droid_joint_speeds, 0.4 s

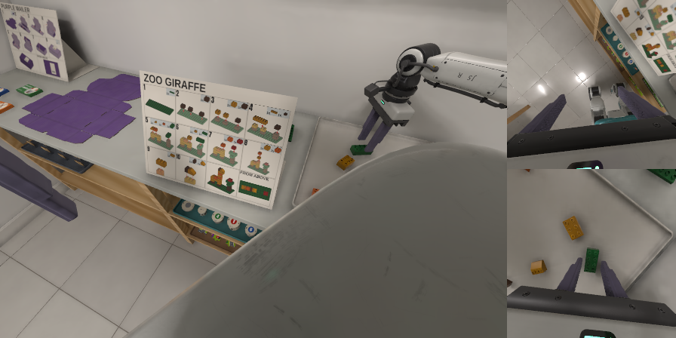R joints 95 105 -103 92 -92 82 -68, 275 -630 51, 0 0 -100, 82 -57 0, 45. L joints 120 39 -87 114 121 -100 78, 346 138 295, 0 0 -100, 0 -100 0, 128. Torso joints 336. Base. Head -37 52. Camera 130 -46 498, 49 -37 -78, -60 -80 0

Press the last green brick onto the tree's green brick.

[-0.05, -0.02, -0.08, -0.02, 0.01, -0.13, 0.00, 0.65, 0.00, 0.00, 0.00, 0.00, 0.00, 0.00, 0.00, 0.00, 0.000, 0.000, 0.000, 0.000, 0.00, 0.00]
